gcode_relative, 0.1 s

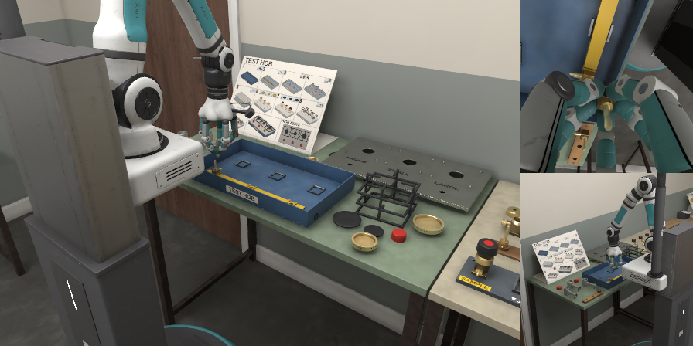R 351 44 131, -10 1 -99, -81 59 9, 15, tips 0 -17 146, 13 -4 146, 8 11 146, -10 12 146, -16 -6 145. Base. Camera -418 -760 632, 68 57 -47, 63 -77 -3

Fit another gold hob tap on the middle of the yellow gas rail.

G91 G1 X2.3 Y-23.8 Z2.4 A0.0 B0.0 C0.0 S0.2
